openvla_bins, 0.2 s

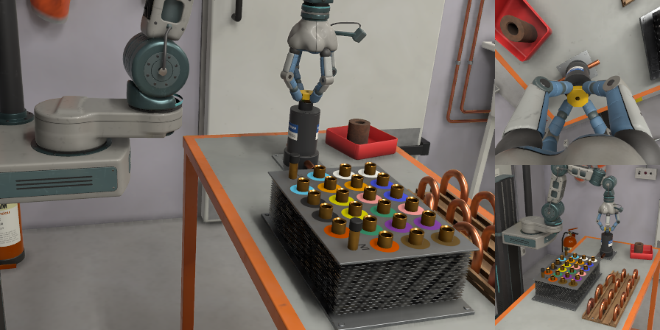R 131 -159 1359, -6 92 38, -84 16 -52, 31, tips 0 -25 157, 25 0 157, 0 25 157, -25 0 157. Base. Camera 531, 6 -92 -38

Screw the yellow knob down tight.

127 129 128 128 122 126 52 128 119 131 140 128 133 128 141 133 115 128 133 128 128 128
